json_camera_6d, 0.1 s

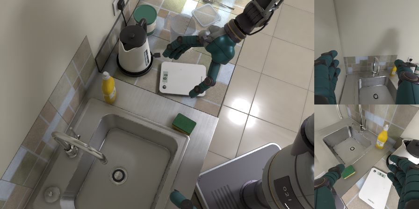R 107 -130 1185, -68 53 51, -42 -85 33, 162, tips 0 -97 232, 37 94 235, 0 94 235, -37 94 235. L -5 327 680, -86 -45 23, 51 -81 31, 202, tips 0 120 232, 37 -117 234, 0 -117 234, -37 -117 234. Camera 2204, 3 -37 -93
{"right": {"position": [0.107, -0.130, 1.185], "rotation": [-0.602, -0.011, -0.798, -0.416, -0.849, 0.326], "gripper": 0.162, "thumb": [0.000, -0.097, 0.232], "index": [0.037, 0.094, 0.235], "middle": [0.000, 0.094, 0.235], "ring": [-0.037, 0.094, 0.235]}, "left": {"position": [-0.005, 0.327, 0.680], "rotation": [-0.045, -0.382, -0.923, 0.506, -0.806, 0.309], "gripper": 0.202, "thumb": [0.000, 0.120, 0.232], "index": [0.037, -0.117, 0.234], "middle": [0.000, -0.117, 0.234], "ring": [-0.037, -0.117, 0.234]}}

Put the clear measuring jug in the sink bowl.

{"right": {"position": [0.132, -0.176, 1.211], "rotation": [-0.647, -0.095, -0.756, -0.277, -0.896, 0.349], "gripper": 0.163, "thumb": [0.000, -0.097, 0.232], "index": [0.037, 0.095, 0.235], "middle": [0.000, 0.094, 0.235], "ring": [-0.037, 0.095, 0.235]}, "left": {"position": [-0.005, 0.327, 0.680], "rotation": [-0.044, -0.382, -0.923, 0.505, -0.806, 0.309], "gripper": 0.202, "thumb": [0.000, 0.120, 0.232], "index": [0.037, -0.117, 0.234], "middle": [0.000, -0.117, 0.234], "ring": [-0.037, -0.117, 0.234]}}
